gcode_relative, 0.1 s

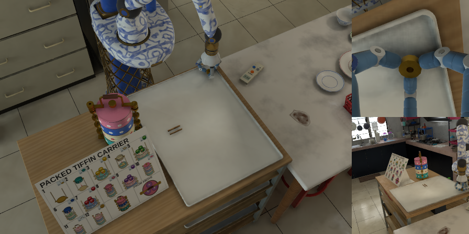R 335 264 9, 0 0 -100, 77 64 0, 25, tips 0 -22 131, 18 10 131, -17 10 131. Base. Camera 1308 -420 1419, -49 25 -84, 46 89 -1

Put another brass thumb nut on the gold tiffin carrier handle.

G91 G1 X2.9 Y-8.0 Z15.9 A0.0 B0.0 C0.0 S7.2
